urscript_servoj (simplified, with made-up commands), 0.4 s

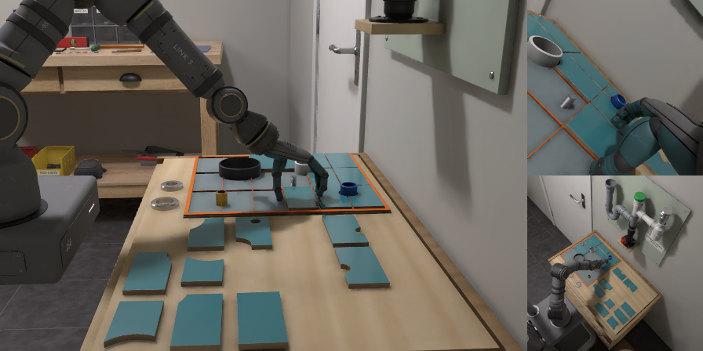R joints -44 35 -29 110 9 -4 17, 555 145 35, 14 3 -99, 99 1 14, 61, tips 11 2 104, 17 75 105, 3 76 105. Torso joints 482. Base. Camera 432 -878 406, 5 95 -31, 100 -6 0
servoj([-0.7759, 0.6151, -0.5100, 1.9235, 0.1521, -0.0770, 0.3049])
rq_move(62)
set_thumb([0.011, 0.002, 0.104])
set_index([0.017, 0.075, 0.105])
set_middle([0.003, 0.076, 0.105])
set_torso([0.482])
set_base([0.000, 0.000, 0.0000])

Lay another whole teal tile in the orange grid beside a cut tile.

servoj([-0.7957, 0.5880, -0.5327, 1.9288, 0.1517, -0.0543, 0.2991])
rq_move(55)
set_thumb([0.012, 0.001, 0.104])
set_index([0.017, 0.076, 0.105])
set_middle([0.004, 0.076, 0.105])
set_base([0.000, 0.000, -0.0001])
